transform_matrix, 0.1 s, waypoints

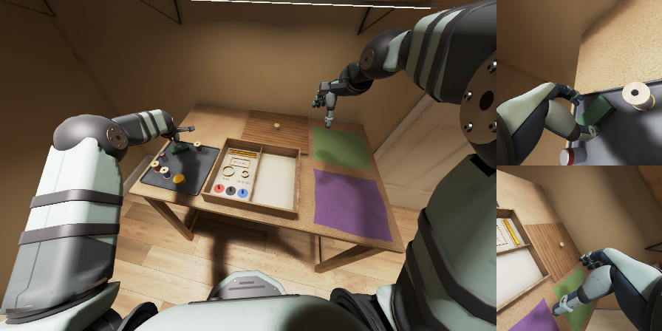R 530 -238 299, 0 0 -100, 100 0 0, 81, tips 13 -10 103, 18 89 104, 3 90 105, -11 90 102. L 695 280 58, 0 1 -100, -92 -39 0, 52, tips 13 -7 104, 20 -72 105, 6 -71 105, -8 -34 55. Base. Head -3 51. Camera 131 -4 576, 63 -4 -78, -6 -100 0
right matrix: 0.000 1.000 -0.002 0.530 1.000 0.000 0.000 -0.238 0.000 -0.002 -1.000 0.299; gripper: 0.081; thumb: 0.013 -0.010 0.103; index: 0.018 0.089 0.104; middle: 0.003 0.090 0.105; ring: -0.011 0.090 0.102
left matrix: 0.392 -0.920 -0.005 0.695 -0.920 -0.392 0.007 0.280 -0.008 0.002 -1.000 0.058; gripper: 0.052; thumb: 0.013 -0.007 0.104; index: 0.020 -0.072 0.105; middle: 0.006 -0.071 0.105; ring: -0.008 -0.034 0.055
base: 0.000 0.000 0.000
head: -0.058 0.890

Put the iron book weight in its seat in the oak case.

right matrix: 0.000 1.000 -0.001 0.529 1.000 0.000 0.000 -0.238 0.000 -0.001 -1.000 0.300
left matrix: 0.392 -0.920 -0.006 0.698 -0.920 -0.392 0.006 0.282 -0.008 0.003 -1.000 0.028; gripper: 0.053; middle: 0.005 -0.072 0.105
